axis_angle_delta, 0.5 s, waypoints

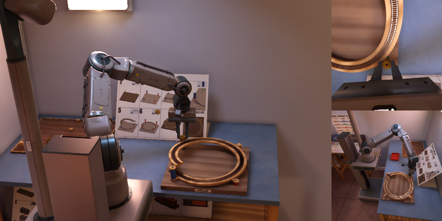R 557 -168 85, -1 1 -100, -9 100 1, 23. Base. Camera -1141 -486 1039, 88 20 -44, 20 -98 -5

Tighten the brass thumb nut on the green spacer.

position: 0.1 -0.1 0.0; rotation: 0.00 0.00 1.00 6.4; gripper: 3.8
base: 0.0 0.0 0.0
